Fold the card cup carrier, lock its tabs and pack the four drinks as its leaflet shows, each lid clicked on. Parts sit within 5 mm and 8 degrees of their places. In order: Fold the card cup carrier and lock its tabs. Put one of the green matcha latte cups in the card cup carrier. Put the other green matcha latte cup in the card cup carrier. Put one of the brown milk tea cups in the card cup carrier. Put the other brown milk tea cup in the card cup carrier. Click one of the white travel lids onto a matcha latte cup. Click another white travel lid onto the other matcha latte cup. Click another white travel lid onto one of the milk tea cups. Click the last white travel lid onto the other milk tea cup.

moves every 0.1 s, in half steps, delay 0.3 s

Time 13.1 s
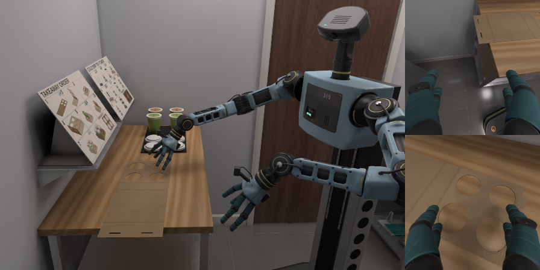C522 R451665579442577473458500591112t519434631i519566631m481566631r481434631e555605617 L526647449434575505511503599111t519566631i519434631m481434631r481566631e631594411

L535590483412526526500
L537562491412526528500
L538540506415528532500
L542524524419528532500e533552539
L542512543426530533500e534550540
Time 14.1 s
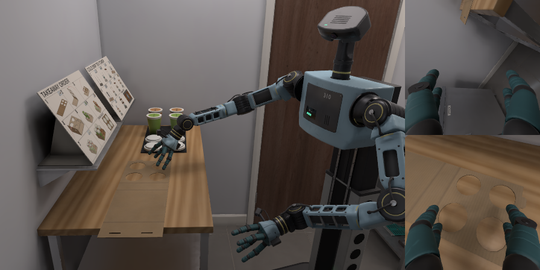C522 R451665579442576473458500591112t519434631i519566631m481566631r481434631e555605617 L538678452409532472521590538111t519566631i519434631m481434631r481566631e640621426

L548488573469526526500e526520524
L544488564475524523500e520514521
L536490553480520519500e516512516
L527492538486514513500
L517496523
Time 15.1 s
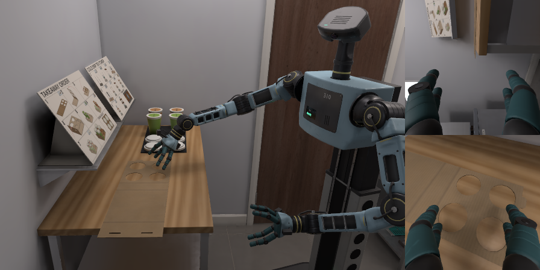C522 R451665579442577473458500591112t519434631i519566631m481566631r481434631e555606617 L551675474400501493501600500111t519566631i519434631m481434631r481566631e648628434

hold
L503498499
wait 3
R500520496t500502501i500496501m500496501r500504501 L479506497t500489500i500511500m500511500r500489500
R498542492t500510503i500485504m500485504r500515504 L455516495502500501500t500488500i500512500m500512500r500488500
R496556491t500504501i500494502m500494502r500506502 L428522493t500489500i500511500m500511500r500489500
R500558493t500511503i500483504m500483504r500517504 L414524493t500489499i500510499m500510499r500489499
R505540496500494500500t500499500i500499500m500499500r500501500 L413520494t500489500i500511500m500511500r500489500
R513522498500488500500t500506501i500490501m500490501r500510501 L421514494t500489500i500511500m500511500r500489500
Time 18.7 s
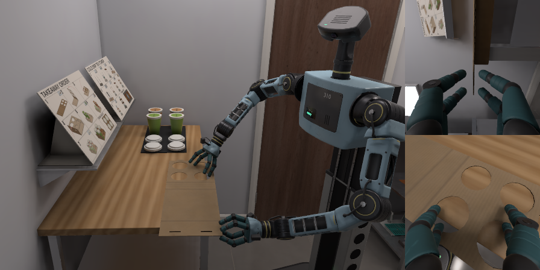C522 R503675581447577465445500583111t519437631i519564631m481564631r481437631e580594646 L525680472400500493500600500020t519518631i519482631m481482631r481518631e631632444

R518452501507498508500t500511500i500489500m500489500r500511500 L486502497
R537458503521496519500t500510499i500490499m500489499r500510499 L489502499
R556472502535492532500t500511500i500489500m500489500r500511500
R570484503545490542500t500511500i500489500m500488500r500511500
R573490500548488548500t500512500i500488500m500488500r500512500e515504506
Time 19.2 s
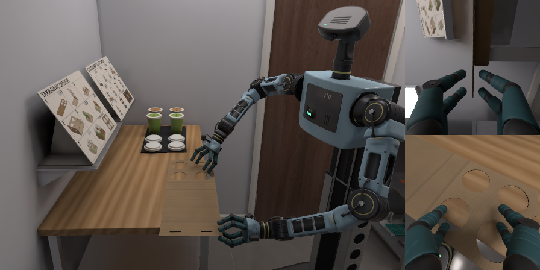C522 R504670581446577466444497583086t519449631i519552631m481552631r481449631e580591647 L523680472400500495500600500020t519518631i519482631m481482631r481518631e629632444

R575496501549488551500t500512500i500489500m500488500r500512500e520524502
R573498500549488551500t500512500i500488500m500488500r500512500
R571502501551488552500t500512500i500488500m500488500r500512500
R562508501552488550500t500512500i500488500m500488500r500512500
R550516501552488550500t500506500i500487500m500488500r500512500
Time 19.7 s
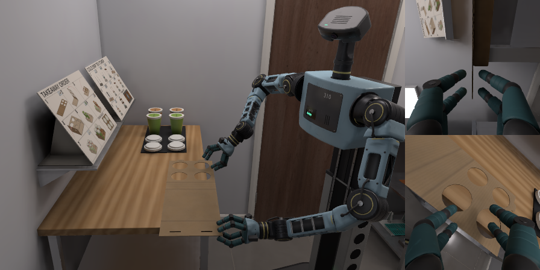C522 R516668582428567483445458572052t519468631i519536631m481535631r481465631e583588649 L522680472400500495500600500020t519518631i519482631m481482631r481518631e629632444

R537524500552488550500t500505500i500494500m500494500r500506500
R525532500553488549500i500495500m500495500r500505500
R514538499553488549500t500507498i500493497m500493497r500508497
R510540499553488549500t500501500i500498500m500498500r500502500
R506542497553488549500
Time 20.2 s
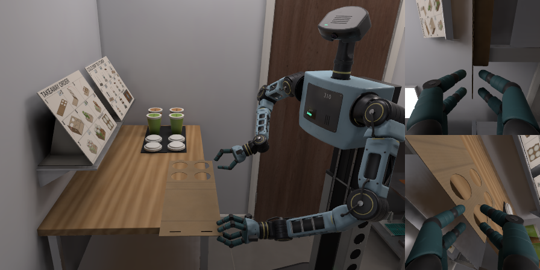C522 R526670583410543495460421547024t519481631i519521631m481520631r481480631e590601647 L522680472400500495500600500020t519518631i519482631m481482631r481518631e629632444

R506542497553488549500
R496536495547490543500
R475528495536492534500
R456518496523494520500
R445508496
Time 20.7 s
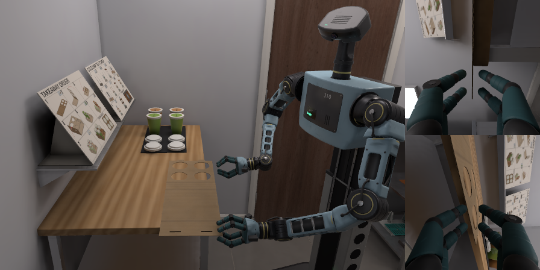C522 R526677584401512498488402513020t519483631i519518631m481518631r481483631e596617639 L522680472400500495500600500020t519518631i519482631m481482631r481518631e629632444

R451504497505498503500
R469500498
hold
L503498499
hold
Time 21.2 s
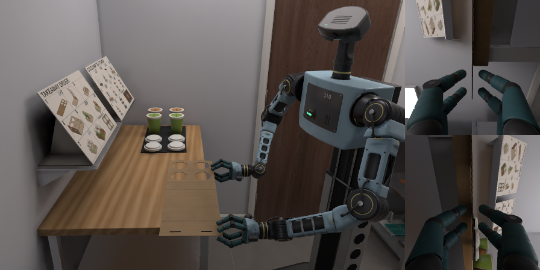C522 R518680583400500496500400500020t519482631i519518631m481518631r481482631e595623632 L522680472400500495500600500020t519518631i519482631m481482631r481518631e629632444

hold
Rt500506500i500494500m500495500r500505500 Lt500495500i500505500m500505500r500495500
hold
Rt500506500i500494500m500494500r500506500 Lt500495500i500506500m500506500
Rt500506500i500494500m500494500r500506500 Lt500495500i500506500m500506500r500495500
Rt500506500i500494500m500495500r500506500 Lt500495500i500506500m500506500r500495500
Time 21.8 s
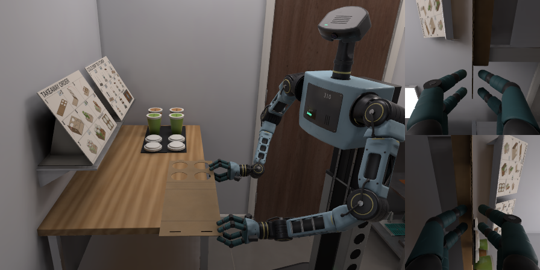C522 R517680583400501495499400500015t519485631i519516631m481516631r481484631e594623632 L522680472400500495500600500016t519516631i519484631m481484631r481516631e629632444

Rt500506500i500494500m500494500r500506500 Lt500495500i500506500m500506500r500495500
Ri500494500m500494500r500506500 Lt500495500i500506500m500506500r500495500
Rt500506497i500491496m500492496r500508496 Lt500495500i500505500m500505500r500495500
Rt500518489i500474483m500475484r500525484 Lt500499500i500502499m500502499r500497500
Rt500527480i500461468m500462469r500537469 Lt500488493i500519489m500519489r500483490
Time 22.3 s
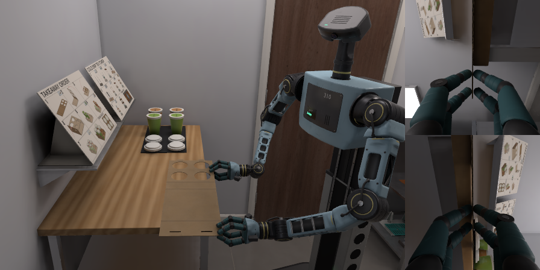C522 R517680583400501495499400500000t519493632i519509632m481509632r481492632e594623632 L522680472400500495500600500001t519508631i519492631m481492631r481509631e629632444

Rt500530478i500459463m500460464r500540464 Lt500477485i500535475m500534475r500467477
Rt500529479m500460465r500539465 Lt500470478i500542462m500542462r500459464
R501486498509500500500 Lt500472479m500541463
R502464497524500502500e490480517 Lt500472480r500461465
R501442494537500503500
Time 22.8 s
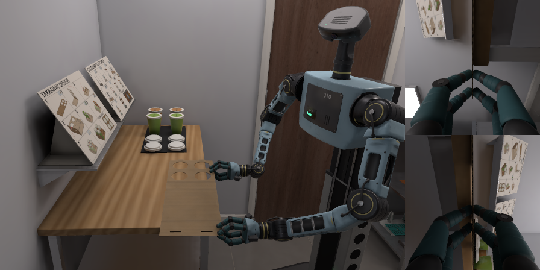C522 R517680583400501495499400500000t519495630i519506631m481506630r481495630e594623632 L522680472400500495500600500000t519506630i519494631m481495631r481506630e629632444

R501430489546500503500
R503424483551500504500
R503424479554500503500
R504424472554500503500
R504426465554500503500
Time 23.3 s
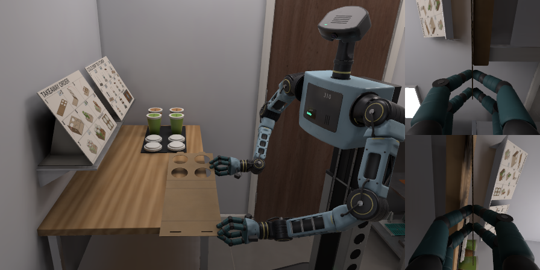C522 R517672582400500496500402481000t519495630i519506631m481506630r481495630e593620635 L522680471400500495500600500000t519505630i519494631m481495631r481506630e629632444

R504430461554500503500
R502432455552498502500
R503434451552498502500
R503438446551498504500
R505442443553500505500
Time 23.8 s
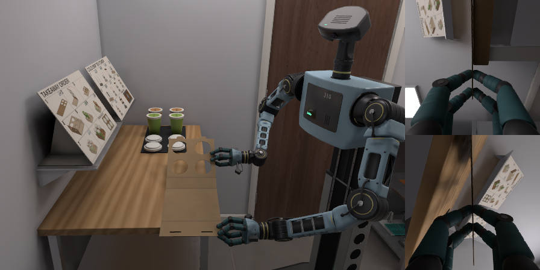C522 R517658577400501496501415447000t518495630i519506631m481506630r481495630e591615639 L522680471400500495500600500000t519505630i519494631m481495631r481506630e629632444

R505446438553500505500
R504450436552500502500
R504454433552498502500e482530467
R505460431552498502500e481532461
R505464427552498502500
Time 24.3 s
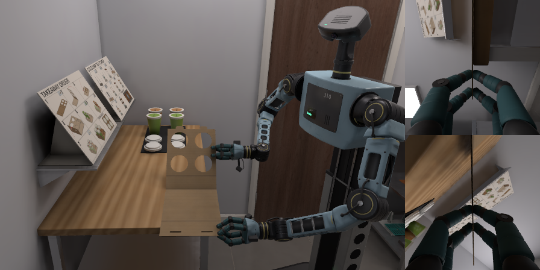C522 R518647566400500496503439421000t518495630i519506631m481506630r481495630e590616637 L522680471400500495500600500000t519505630i519494631m481495631r481506630e629632444

R505470427552500502500
R506476425552500502500
R505482422552500502500
R505488422552498502500
R506492425552498502500
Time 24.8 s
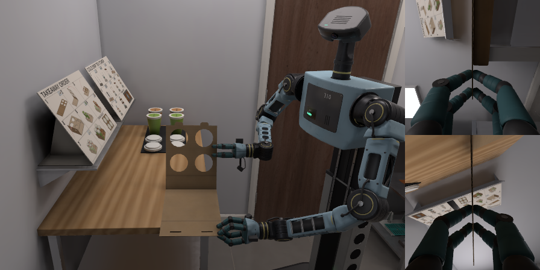C522 R518640553400500496504470405000t518495630i519506631m481506630r481495630e587623630 L522680471400500495500600500000t519505630i519494631m481495631r481506630e629632444

R505498434552498502500
R506502441552500502500
R505506447552500502500
R505510450552500502500
R504514452552498502500t500528480
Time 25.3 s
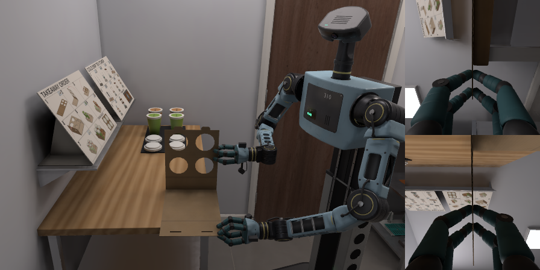C522 R519638539400500496504505400000t518495630i519506631m481506630r481495630e584630618 L522680471400500495500600500000t519505630i519494631m481495631r481506630e629632444

R503518454552498502500e484508456 L502496501493502500500
R502520455553500500500e484506456 L502490501482502499500t500473481
R503524458555500501500 L501484503470500499500
R502528460555500501500 L501480503460500498500
R503530463555500501500 L501478505453500498500
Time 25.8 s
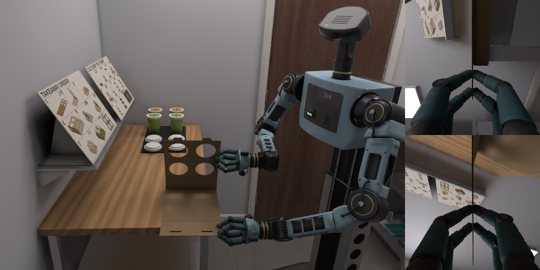C522 R519640529400499496504539408000t518495630i519506631m481506630r481495630e582633608 L523680471400500495500600499000t519505630i519494631m481495631r481506630e629632444

R502532464552500502500 L500474507448500498500
R503536467552500502500 L500474509446500497500
R503538470552500502500 L501474510445500499500
R502540471553500500500 L500476512445502499500
R503542474553498500500 L501476514445500499500
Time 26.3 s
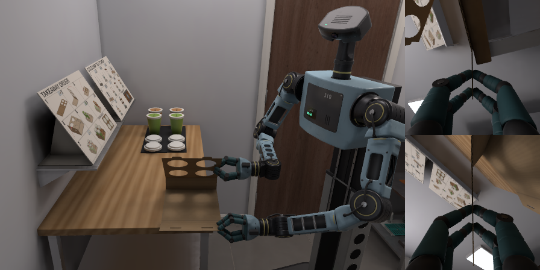C522 R520645521400499496502569428000t518495630i519506631m481506630r481495630e580635599 L522676472400500495501596471000t519505630i519494631m481495630r481506630e630631442

R502544476553498500500 L500476516444500498500
R502544480552498502500 L501478519444500498500
R503546483552500502500 L501480519444500498500
R502546488552500502500 L500482521446500497500
R503548490552500502500 L500484521446500497500
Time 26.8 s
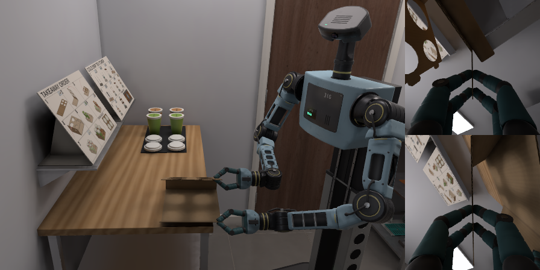C522 R520654515400500496502590457000t518495630i519506630m481506630r481495630e580635592 L522672474400499495503579439000t519505630i519494631m481495630r481506630e631631442

R503550495553500500500 L500486521449500496500
R502542497544500500500 L501488519455500498500
L500490516463500497500
L500494512473500499500e492498498
R502504501 L500496509482500499500e492498498
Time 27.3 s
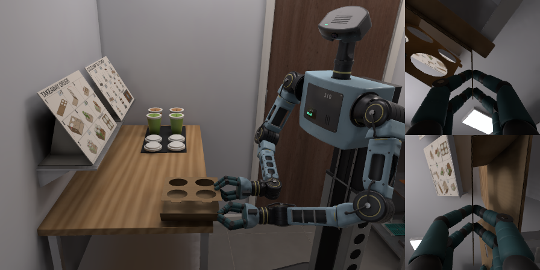C522 R520663513400499496500600491000t518495630i519506631m481506630r481495630e580636587 L522668478400500495504553415000t519505630i519494631m481495630r481506630e632631442

L501498505
R502500501500500500500
hold
hold
L501498503491500500500
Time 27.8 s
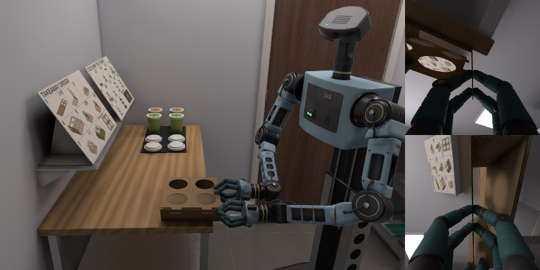C522 R520665513400500496500600500000t518495630i519506631m481506630r481495630e581636585 L522667480400500495504540409000t519505630i519494631m481495630r481506630e631631442

L501498505482500499500
L500496509475500500500
L500496512470500499500
L501496514467500497500t500474482i500542462m500540464r500460464
L500496516463500497500
L500496516460500498500
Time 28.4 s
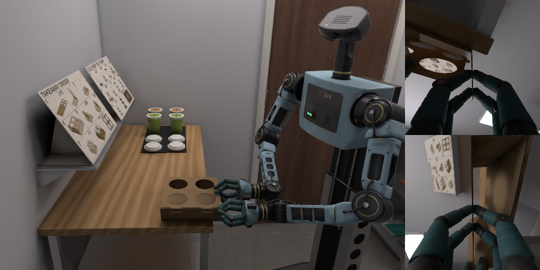C522 R520665513400500496500600500000t518495630i519506631m481506630r481495630e581636585 L522667480400499495504534406000t519505630i519494631m481495630r481506630e631632442

L500498516460500498500
L500498516462500499500
L501500514464500498500
Rt500527481i500459463r500538466 L500500512
R502500501 L500500507485500498500
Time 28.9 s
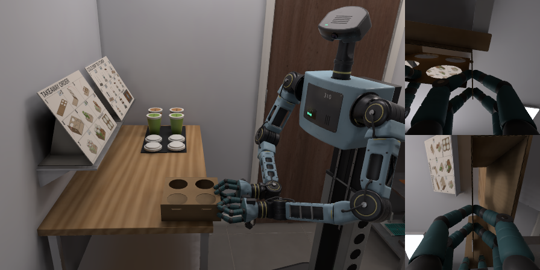C522 R520665513400500496500600500000t518495630i519506631m481506630r481495630e581636585 L522666484400499496504511401000t519505630i519494631m481495630r481506630e630632443

hold
hold
hold
hold
L502500501t500480488i500535474m500532476r500467475
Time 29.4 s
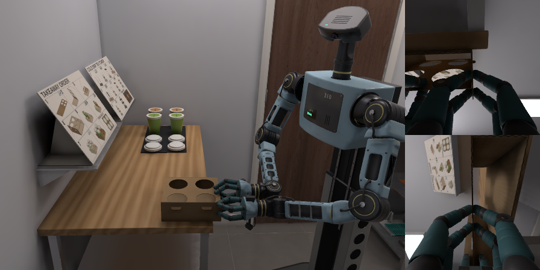C522 R520665513400500496500600500000t518495630i519506630m481506630r481495630e581636585 L522666486400500496504496400000t519505630i519494631m481495630r481506630e630632444

R499500502 L504500500t500493497i500513494m500512494r500487494
R497500501 L506500501t500501500i500499500m500499500r500501500
R493500500 L509500500t500503500i500497500m500497500r500503500
R477500503 L518500501t500505500i500495500m500495500r500505500
R459500507 L529500502t500516500i500484499m500483500r500516500
R432500519e467486506 L544500504r500514500
R415500536 L553498505i500490500m500489500r500510500
R412500565 L555498504i500496500
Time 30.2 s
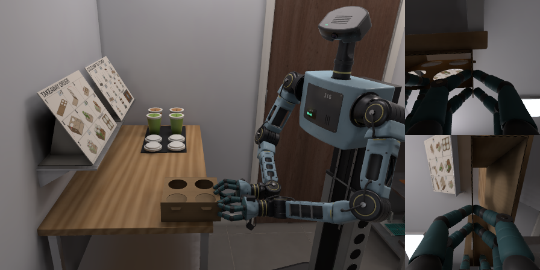C522 R519665513400500495500600500000t518495630i519506630m481506630r481495630e580636585 L523666486400500496504495400002t519509630i519490631m481492631r481510631e631632444

R424500593 L550500505t500501501r500501500
R441500616500498500500 L539500504
R457500632 L528500504
R465500641 L517498503
R469500643
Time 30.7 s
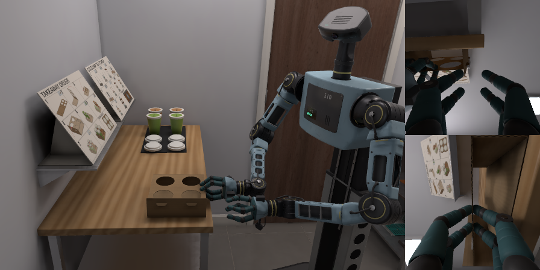C522 R505665520400500496500600500000t518495630i519506630m481506630r481495630e574633590 L532666486400500496504495400030t519523631i519477631m481477631r481523631e637632441

R470500644
R471500643e499448598
R471500643500498500500
R471500643
R472500641
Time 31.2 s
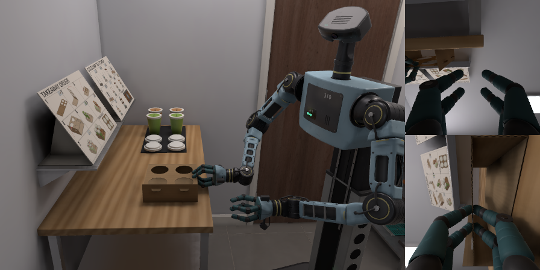C522 R497665546400500495500600500000t518495630i519506630m481506630r481495630e573627612 L535666486400500496504495400030t519524631i519477631m481477631r481523631e639632440

R475500636
R479500617
R483500594
R490500561
hold
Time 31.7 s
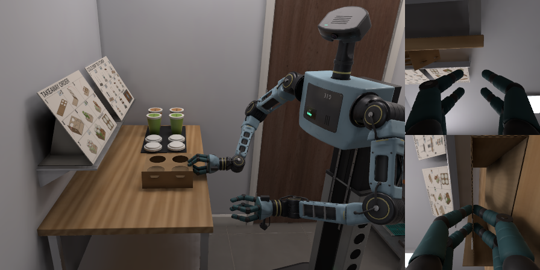C522 R491665573400500493500600500000t518495630i519506630m481506630r481495630e573616628 L535666486400500496504495400030t519524631i519477631m481477631r481523631e639632440

hold
hold
R502500501
hold
Rt500522487i500466474m500468476r500531477 L503498499502498501500t500505500i500494500m500494500r500506500
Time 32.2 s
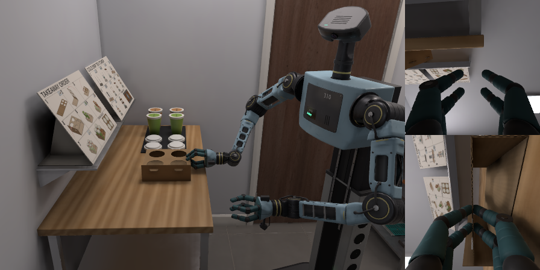C522 R488665585400500493500600500000t518495630i519506630m481506630r481495630e574612633 L535666487400500496504495400030t519524631i519477631m481477631r481523631e639632440

R504500500t500508496i500487493m500488494r500512494 L507496495510492499500t500517500i500482500m500482500r500517500
Rt500499500i500501500m500501500r500499500 L510492490520486498500t500528500i500472500m500471500r500528500
R507500500t500497500i500503500m500503500r500497500 L514486483532478496500t500535500i500464500m500464500r500536500
R509500500t500496500i500505500m500505500r500496500 L517482478540474495500t500524499i500471499m500471499r500529499
R520498502t500483500i500517500m500518500r500483500 L521480475547468495500t500515499m500482499r500518499
R530498501t500470499i500528500m500528500r500469499 L523480472554464494500t500506499e520506514
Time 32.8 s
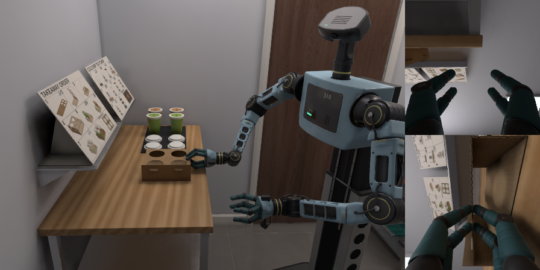C522 R488665585400500494500600500000t518493631i519508631m481508631r481493631e574612633 L536666485400501491509501400071t519545632i519457632m481457632r481542632e640632441

R543498501t500464500i500535500m500536500r500463500 L523478467559462494500e521508516
R554496503497500501500t500463500i500538500m500538500r500461500 L525476464563458495500i500499500e522508517
R555486501481504501500t500475500i500529499m500530499 L525474461566456497500
R553476500461508500500i500523498m500525497r500484499 L526474459571454497500
R541462500439514502500i500516497m500516497r500493499 L527474458574452499500
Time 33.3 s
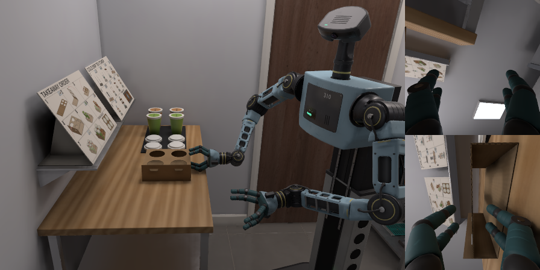C522 R493665585400500494500600500063t518458631i519537632m481537632r481461632e576611635 L540662480405512472530533410111t519566631i519434631m481434631r481566631e644634443

R528450500422518504500i500512497m500504499 L526472455578452501500
R522442499407520505500i500505498m500497501 L527472453579450503500
R517438498398524506500i500498500 L526472450580450504500
R517436498388526507500i500495501e502496504 L527472449580450504500e521504516
R514436499379528509500i500495501 L526472446579450506500
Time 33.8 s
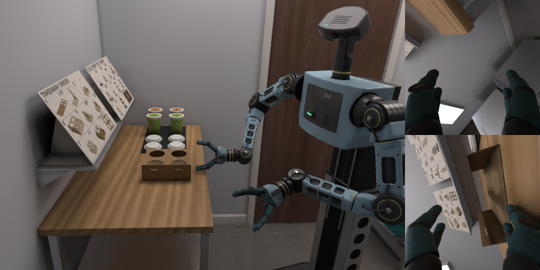C522 R501661586400500499500597474109t518439631i519565630m481566630r481440631e578609638 L544658472415529456551564443111t519566631i519434631m481434631r481566631e649635447

R513440498373530513500i500497501 L525472445581452507500
R511442497367532516500 L525472445580452509500
R508446498360536519500 L523472444579454511500
R505450499356538522500 L523474444576456511500
R504456498354542525500 L522476446574458512500
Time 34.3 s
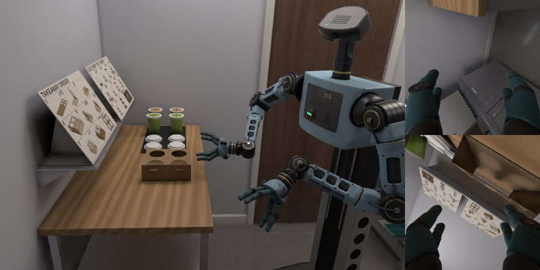C522 R504648586402503519485545412106t518439631i519562631m481562631r481439631e579609639 L550653461430555454558581510111t519566631i519434631m481434631r481566631e654636450

R501462498353546527500e507532479 L520476445572460511500
R498466499353548531500e509538473 L519478446569462512500
R496472500355552532500e511540469 L518480448566464513500
R494478499358556534500 L517482450564466513500
R491482500361558533500 L517482450559468513500
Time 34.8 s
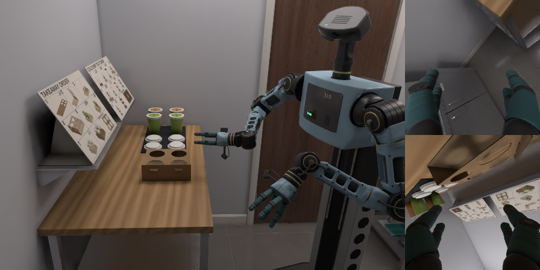C522 R504639586408517536461452422106t518439631i519561631m481561631r481439631e581613636 L554649451437571468541566563111t519566631i519434631m481434631r481566631e658637454

R491486500366560534500 L514484451557472514500
R490490501370562534500 L512486454552474514500
R490494501376564531500e527558433 L510488458548478513500e498504512
R490496501382566529500e525554429 L511488460541480512500
R490498501390566527500e521550422 L509490464537484512500
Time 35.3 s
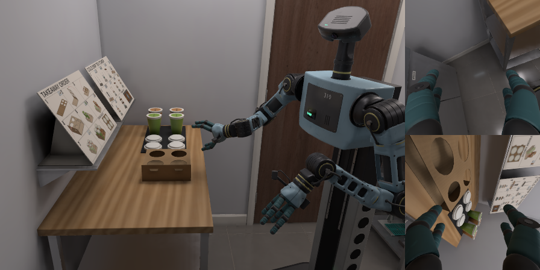C522 R502636586418537544463408510106t518439631i519561631m481561631r481439631e585622629 L556645442436576485520535592111t519566631i519434631m481434631r481566631e660638459

R492500502396566526500e521546420 L508490466533486510500
R492502502405564524500 L507492472530488508500
R495502501414560522500 L507494476526490508500
R495500501423556518500 L504496484
R497500501431552516500 L505496491510496503500
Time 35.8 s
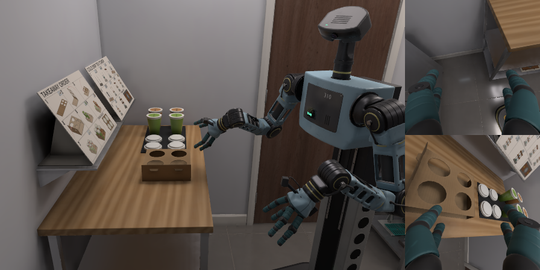C522 R500636586429557541500442582106t518439631i519561631m481561631r481439631e589633615 L558643435431573498507509599111t519566631i519434631m481434631r481566631e659638462

R497500501440546512500e502514439 L504498498503498502500
R499500502451540509500
R499500502467528506500 L502500501
hold
hold
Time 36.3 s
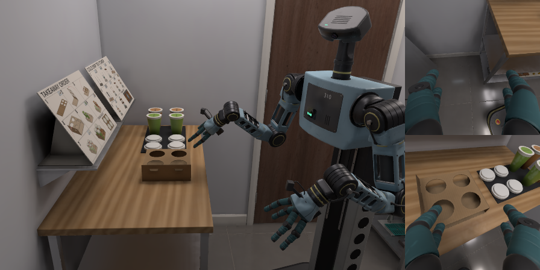C522 R499637586435568534536489592106t518439631i519561631m481561631r481439631e592638600 L558643432429571502503500600111t519566631i519434631m481434631r481566631e658639462

hold
hold
hold
B501497499
B504490495
B507479489
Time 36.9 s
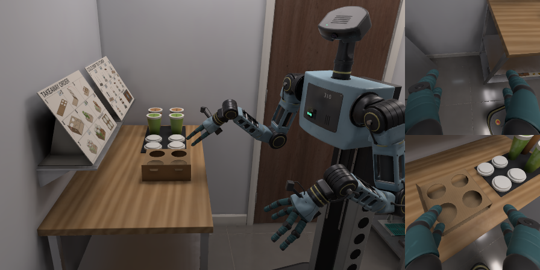C522 R499637586437571532545500589106t518439631i519561631m481561631r481439631e592639596 L558643432429571502503500600111t519566631i519434631m481434631r481566631e658639463

B511468484
B514458479
B517449475
B519442471
B520438469
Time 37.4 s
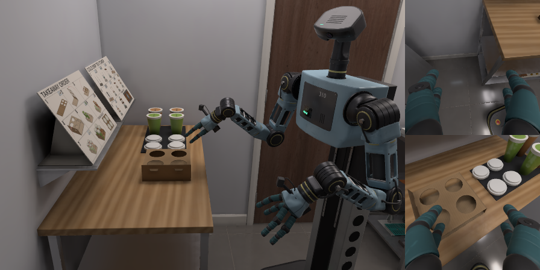C522 R497636593438571534547499588106t518439631i519561631m481561631r481439631e588639604 L553643438429570504505499600111t519566631i519434631m481434631r481566631e651639469

B520437468
B520437469
B520438470
B519442471
B517449474
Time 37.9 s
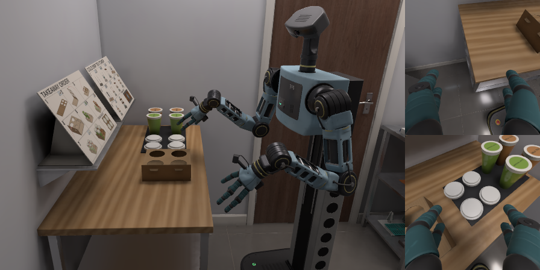C522 R485637633441571539556500583106t518439631i519561631m481561631r481439631e578639635 L525643473430571511515500599111t519566631i519434631m481434631r481566631e625639494

B514457478
B511467483
B508478489
B504489495
R504496493
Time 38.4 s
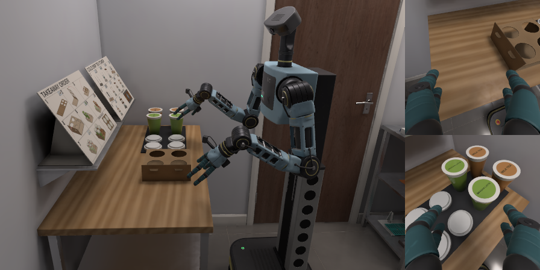C522 R478637676446571545564500577106t518439631i519561631m481561631r481439631e571639666 L501643513432571518525500597111t519566631i519434631m481434631r481566631e604639521

hold
hold
hold
hold
hold
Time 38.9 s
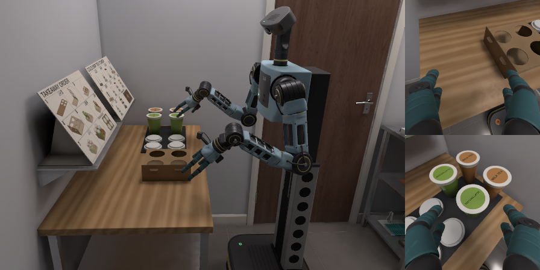C522 R477637686447571547566500575106t518439631i519561631m481561631r481439631e569639673 L496643522432571520528500596111t519566631i519434631m481434631r481566631e600639527

hold
hold
hold
hold
hold
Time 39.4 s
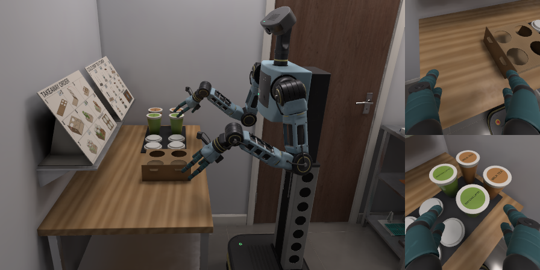C522 R477637687447571547566500575106t518439631i519561631m481561631r481439631e569639673 L496643523432571520528500596111t519566631i519434631m481434631r481566631e600639527

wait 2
R491516511
R478532522
R467550534
R462558538
R458564541
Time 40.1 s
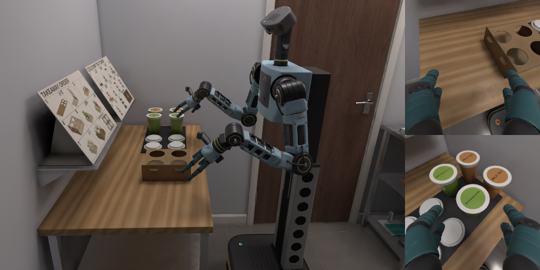C522 R477637687447571547566500575106t518439631i519561631m481561631r481439631e569639673 L496643523432571520528500596111t519566631i519434631m481434631r481566631e600639527

R459564539
R463558536e491496516
R469548531
R479532520
R489518512
